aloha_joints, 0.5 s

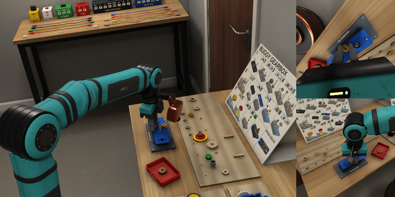R joints 10 1 106 0 72 83, 652 -100 63, 0 0 -100, 100 -4 0, 20. Camera -428 -597 928, 77 36 -53, 37 -93 -10
[0.168, 0.025, 1.857, 0.004, 1.254, 1.444, 0.18]

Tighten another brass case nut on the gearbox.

[0.167, 0.024, 1.858, -0.002, 1.253, 2.643, 0.00]
